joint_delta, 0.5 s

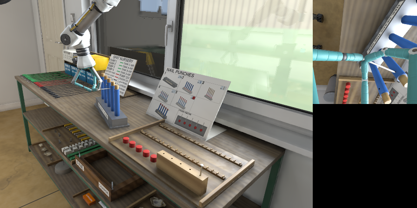R joints 20 105 -61 125 68 -57 138, 285 -592 152, -4 -17 -98, -23 -96 18, 4, tips 0 -11 167, 6 3 167, -6 3 167. Torso joints 489. Base. Camera -739 -121 509, 71 -62 -34, -64 -76 4

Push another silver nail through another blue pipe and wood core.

R500505497494506507490496t500501500i494499497m506499497 B500500500
